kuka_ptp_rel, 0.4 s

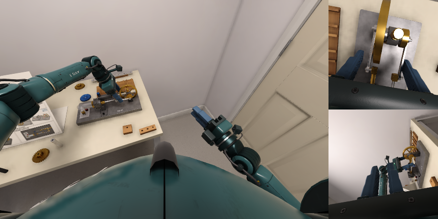R joints -21 34 -17 132 -139 4 -109, 396 -116 202, 81 58 7, 8 1 -100, 17. L joints 73 32 -83 50 -84 70 -61, 615 247 77, 8 -30 -95, -96 -28 0, 74. Torso joints 458. Base. Head 0 50. Camera 106 0 561, 64 0 -77, 0 -100 0

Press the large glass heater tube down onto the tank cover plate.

R: PTP_REL {A1 -0.06, A2 0.02, A3 0.02, A4 0.05, A5 -0.01, A6 -0.03, A7 -0.01}
R: GRIP(17.7)
L: PTP_REL {A1 -0.08, A2 1.04, A3 -0.15, A4 2.28, A5 -0.34, A6 -0.35, A7 1.81}
L: GRIP(73.6)
